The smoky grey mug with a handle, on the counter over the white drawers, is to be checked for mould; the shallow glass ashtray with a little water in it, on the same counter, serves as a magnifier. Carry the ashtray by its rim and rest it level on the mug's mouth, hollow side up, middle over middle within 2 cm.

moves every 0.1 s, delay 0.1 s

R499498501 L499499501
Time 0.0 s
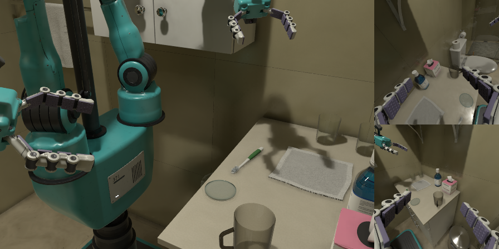C527 R462561357590534528521524405116e412498434 L546545445517546413401506484116e431502517

R499501501 L499501501
R499507501e500508500 L499507501e501508500
R499516501e500517500 L500515501e501517500
R500525501e500525499 L500525501e501525500
R500531501e500528497 L500531502e502527500
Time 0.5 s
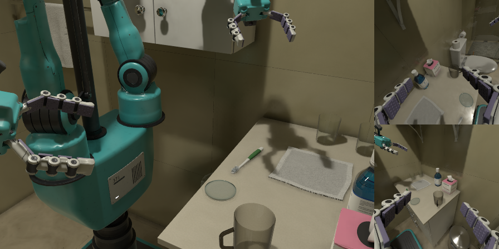C527 R462563357590534528521524405116e412500434 L546548445517546413401506484116e431504517

R500530501e500528498 L499531502e501527500
R499529501e500527498 L499529502e501527500
R499525502e500527500 L499525501e500527500
R499525502e500527500 L499525501e500527500
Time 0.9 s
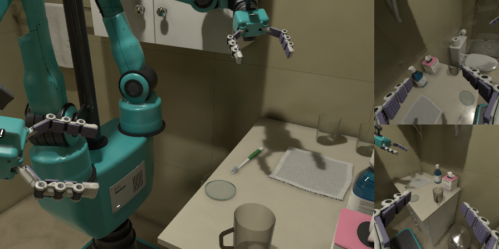C527 R462574356590533528521524405116e412509433 L546558445516546413401506484116e431513517

R499525502e500527501 L499525501e500527500
R499524501e500527500 L499524501e500527500
R499520501e500527503 L500520501e499527500
R500512501e500520504 L500512501e499521500
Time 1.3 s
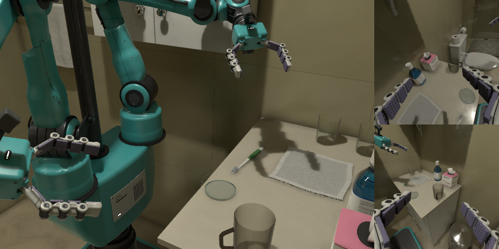C527 R462582357590534528521524405116e412518433 L546567445517546413401506484116e431522517

hold
hold
R499499501
hold
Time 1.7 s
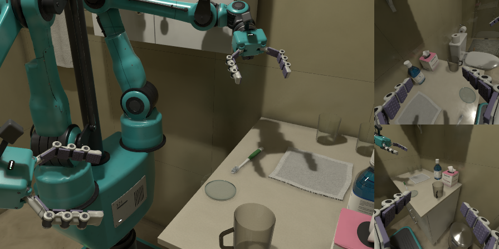C527 R462586357590534528521524405116e412523435 L546570445517546413401506484116e431527517

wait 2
L497504502501500501500
L495511502502499501486
L491524502504499503500
L488536503506498504460
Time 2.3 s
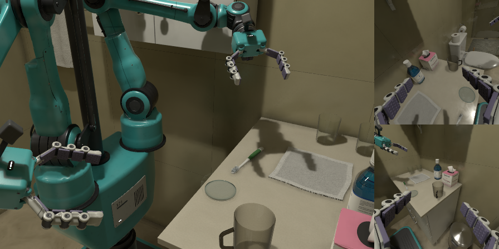C527 R462586357590534528521524405116e412523434 L545571445516547413401505484116e431527517

L484549503508498506460
L481558504509497507460
L479564504511497508471
L478566504511497509479
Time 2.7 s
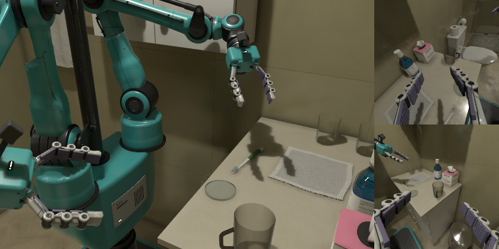C527 R462586357590534528521524405116e412523434 L541586445516554417402501482061e430528518

L478567504512497509500
L478565505512497509500
L480559505511497508500
L483551504509497507500
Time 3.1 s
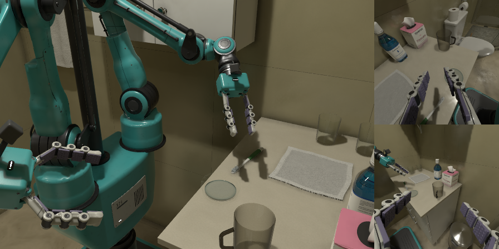C527 R462586357590534528521524405116e412523434 L534609446513565425403494478040e433527519

L487538503507498505500
L491526502505499503500
L494513502
L497505502502500501500
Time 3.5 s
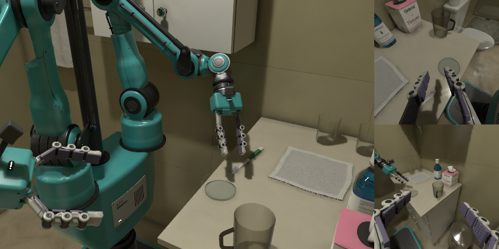C527 R462586357590534528521524405116e412523434 L529623447510572431404490475040e439525519

hold
hold
hold
hold
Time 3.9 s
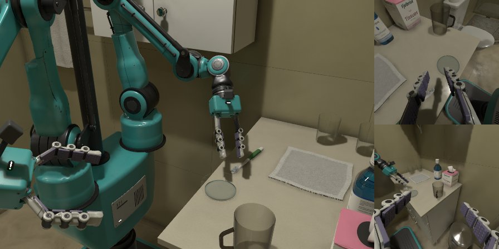C527 R462586357590534528521524405116e412523434 L529625447510573433404489474040e440525519

hold
L499498502
hold
hold
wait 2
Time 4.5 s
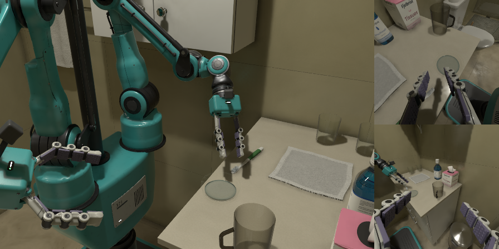C527 R462586357590534528521524405116e412523434 L529625448510573433404489474040e439525519

L500499497
L502501493
L504504486
L506507479
L508513473
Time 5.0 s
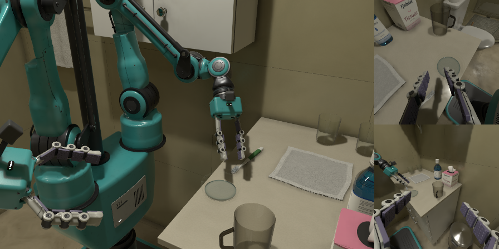C527 R462586357590534528521524405116e412523434 L529626445510573433404489474040e442525518

L508519470500499500495
L507524476
L504526484500500500486
L501522494
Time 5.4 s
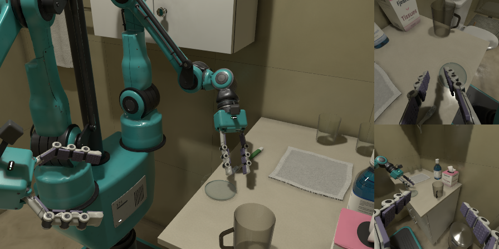C527 R462586357590534528521524405116e412523434 L532633435510573433404489474032e454523514

L500516499
L499508501
hold
hold
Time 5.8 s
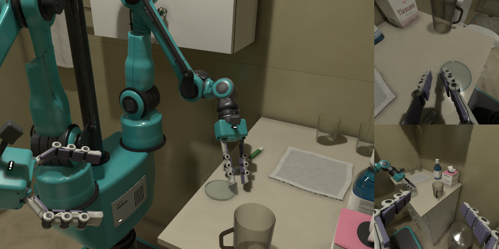C527 R462586357590534528521524405116e412523434 L532638434510573433404489474026e462524510

L500499501500500500490
hold
hold
hold
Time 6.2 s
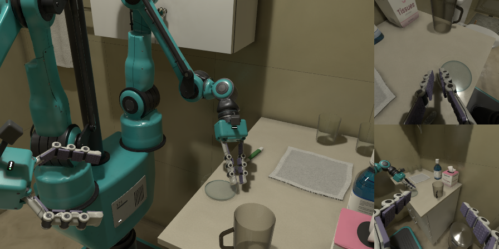C527 R462586357590534528521524405116e412523434 L532638434510573433404489474016e463524510

L499499501500500500494
hold
hold
L500500501500500500495
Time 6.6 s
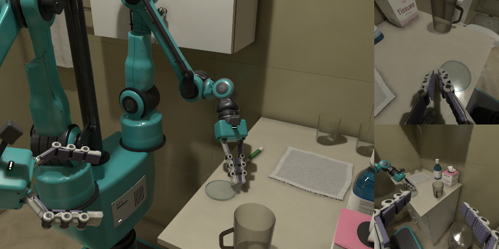C527 R462586357590534528521524405116e412523434 L532638434510573433404489474010e463524510

L500500501500500500495
L500500501500500500495
hold
hold
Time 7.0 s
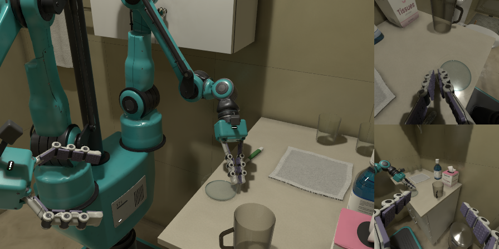C527 R462586357590534528521524405116e412523434 L532638434510573433404489474009e463524510

hold
hold
hold
L500496500
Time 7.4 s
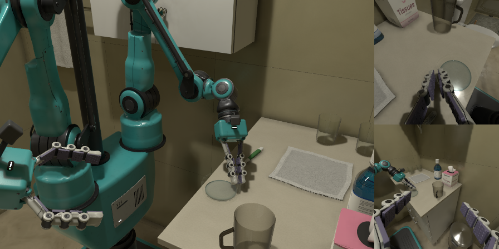C527 R462586357590534528521524405116e412523434 L532638434510573433404489474009e463524510

L500492499
L501484497
L501477494
L501469490499499500500
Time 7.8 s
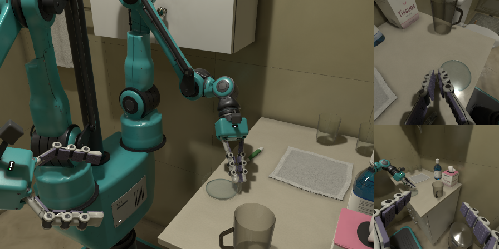C527 R462586357590534528521524405116e412523434 L533636433510574433404490474009e461523510

L503462485499498500500
L505456478
L507453470499498501500
L509454462499497501500
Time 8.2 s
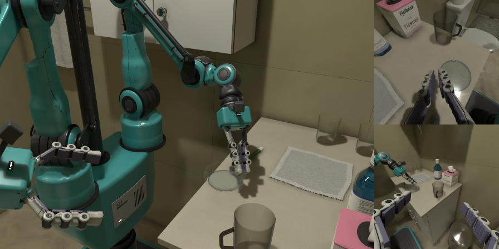C527 R462586357590534528521524405116e412523434 L534624428511574434404490473009e453523515

L510457455
L511463450499497500500
L512469446498497500500
L513477444
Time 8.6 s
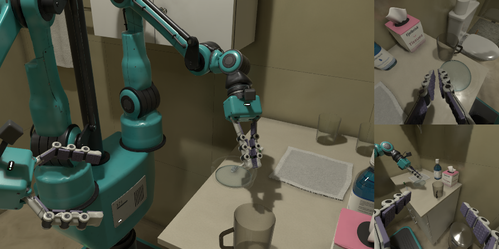C527 R462586357590534528521524405116e412523434 L537611413513574434405489469009e453523516

L513484443498498500500
L512491447499498500500
L511496452499498500500
L508500461499498500500
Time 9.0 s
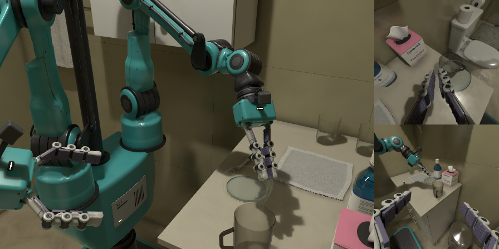C527 R462586356590534528521524405116e412523434 L541606394515574434406489467009e461524508

L507502469
L505502479
L503501486
hold
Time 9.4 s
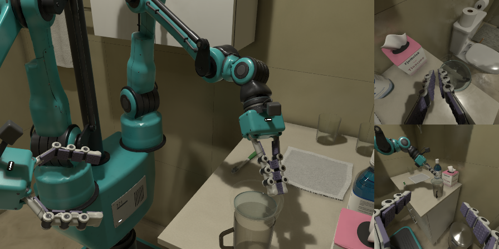C527 R462586356590534528521524405116e412523435 L544607383516574434407489466009e467525500

hold
L500498501
hold
hold
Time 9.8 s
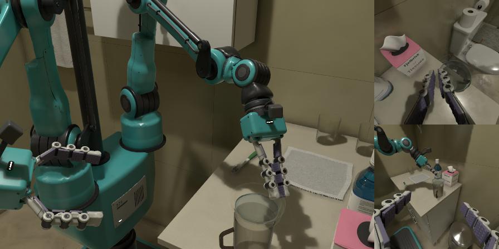C527 R462586357590534528521524405116e412523435 L544608382516573434407489466009e469525499

hold
hold
L499500502
L499503502
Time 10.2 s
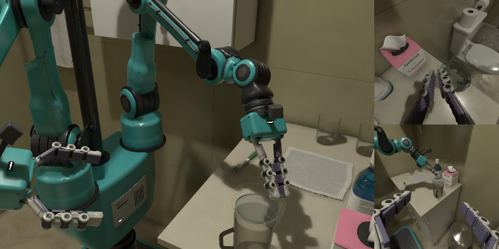C527 R462586357590534528521524405116e412523434 L544608382516573434407489466009e469525499

L498505502
L498505502
L498504502500500501500
L499503502
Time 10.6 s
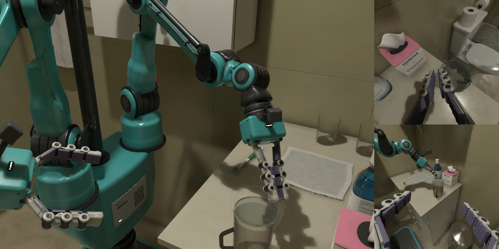C527 R462586357590534528521524405116e412523434 L544610382516573434407489466009e469525498

L500503501
L500502501
L500502501
L499498502
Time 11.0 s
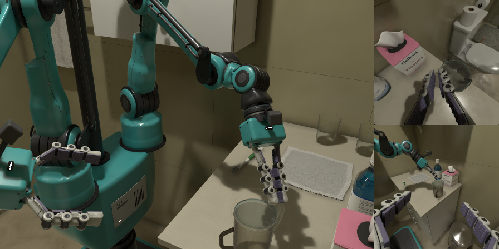C527 R462586357590534528521524405116e412523434 L544611382515574434407489466009e470526498

hold
hold
hold
hold
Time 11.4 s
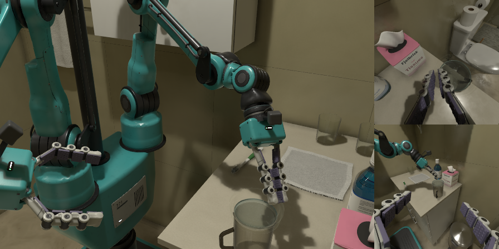C527 R462586356590534528521524405116e412523434 L544611382516574434407489466009e470526498

hold
L499498501500500500507
L499499501500500500525
hold
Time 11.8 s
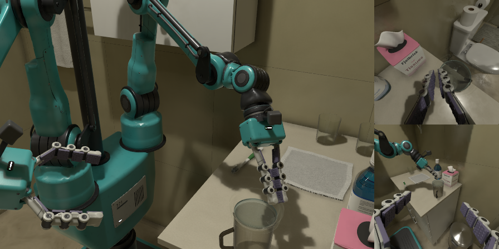C527 R462586357590534528521524405116e412523434 L544611382516574434407489466011e469526498

L500500501
hold
L500498502500500500506
L500494502
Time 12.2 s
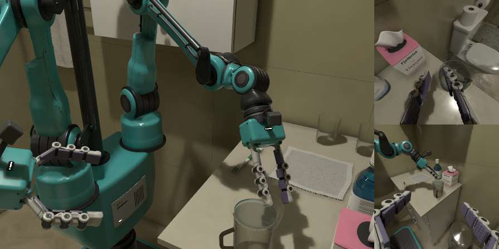C527 R462586357590534528521524405116e412523434 L544612382516574434407489466037e470526498

L499489504
L498480507
L495472512499500500506
L492464520
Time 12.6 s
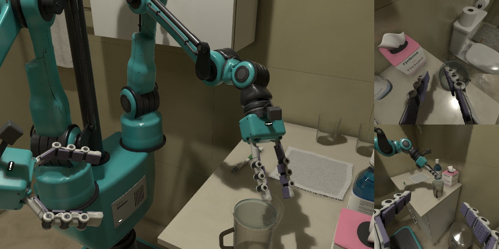C527 R462586356590534528521524405116e412523434 L543608383516574434407489466043e469525499

L489461529499500500514
L486462538
L484466543500500500510
L484473542
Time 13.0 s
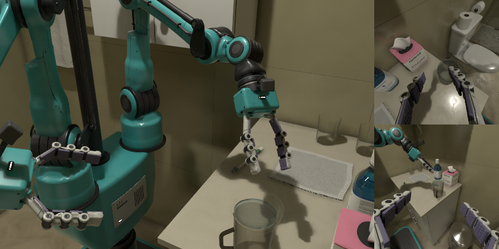C527 R462586357590533528521524405116e412523434 L540596392516573434407489466063e461524508

L486480537
L489486528500500500503
L493491520
L496495512
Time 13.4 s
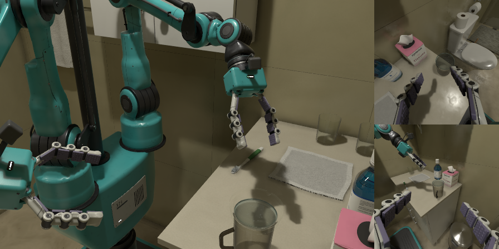C527 R462586357590534528521524405116e412523434 L536590404516573434407489466070e451524518

hold
hold
hold
L499498501
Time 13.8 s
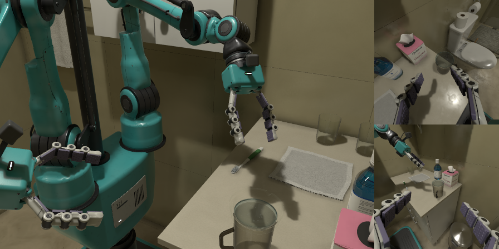C527 R462586357590534528521524405116e412523434 L535589405516574434407489466070e449524520

hold
hold
hold
hold
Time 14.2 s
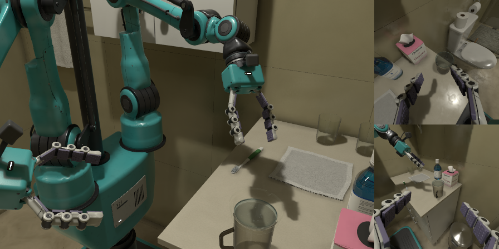C527 R462586357590534528521524405116e412523434 L535589405516574434407489466070e449524520

hold
hold
hold
hold
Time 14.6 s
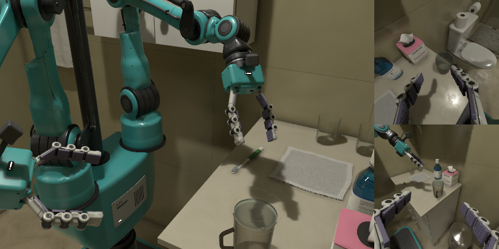C527 R462586357590534528521524405116e412523434 L535589405516574434407489466070e449524520

done
